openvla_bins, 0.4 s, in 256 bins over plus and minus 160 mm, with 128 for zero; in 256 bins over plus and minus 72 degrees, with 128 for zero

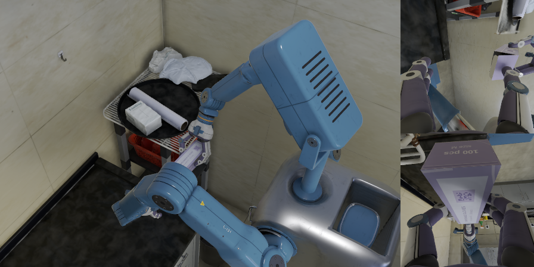R -36 90 1546, -35 90 27, 84 43 -34, 51, tips 0 -36 145, 12 32 146, -12 32 147. L -130 219 1482, 39 -6 92, 37 -90 -22, 126, tips 0 75 145, 12 -74 147, -12 -74 147. Camera 2338, 3 -66 -75

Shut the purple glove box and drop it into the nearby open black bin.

128 128 128 128 128 128 73 128 128 128 128 128 128 128 128 128 131 131 141 128 128 128 255 128 128 128 128 128 128 128 128 128
